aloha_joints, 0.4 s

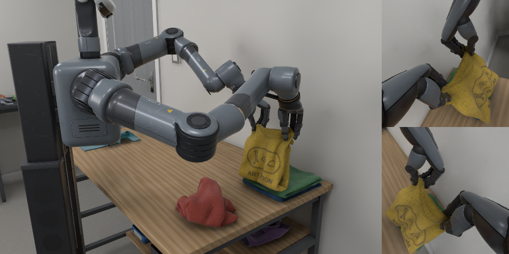R joints 55 49 -40 95 74 -70 -1, 655 -121 1003, -1 -1 -100, 67 75 -1, 1, tips 14 35 124, 24 51 125, 6 53 127, -13 48 121. L joints 104 49 -102 111 62 -58 90, 603 -4 998, -1 0 -100, -99 10 1, 2, tips 16 -36 123, 24 -57 125, 6 -53 127, -13 -48 121. Torso joints 637. Base. Camera 187 -1064 1335, 15 95 -29, 99 -17 -2
[1.807, 0.861, -1.782, 1.929, 1.086, -1.009, 1.565, 0.02, 0.016, -0.036, 0.123, 0.024, -0.057, 0.125, 0.006, -0.053, 0.127, -0.013, -0.048, 0.121, 0.968, 0.862, -0.693, 1.666, 1.284, -1.230, -0.014, 0.01, 0.014, 0.035, 0.124, 0.024, 0.051, 0.125, 0.006, 0.053, 0.127, -0.013, 0.048, 0.121, 0.637, 0.000, 0.000, 0.000]

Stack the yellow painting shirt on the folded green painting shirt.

[1.823, 0.869, -1.776, 1.933, 1.109, -1.015, 1.554, 0.00, 0.023, -0.076, 0.101, 0.022, -0.032, 0.113, 0.006, -0.035, 0.117, -0.013, -0.048, 0.121, 0.980, 0.869, -0.689, 1.670, 1.297, -1.241, -0.011, 0.00, 0.023, 0.078, 0.100, 0.022, 0.024, 0.111, 0.006, 0.036, 0.117, -0.013, 0.048, 0.121, 0.610, 0.000, 0.000, 0.000]
